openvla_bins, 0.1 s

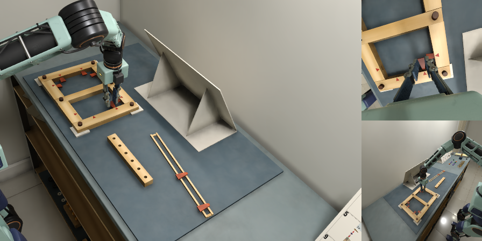R -265 -78 1418, -17 65 74, 78 -37 50, 20. Base. Camera 974, 10 -73 -68

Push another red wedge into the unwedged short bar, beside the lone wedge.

129 129 128 128 128 128 34 128 128 128
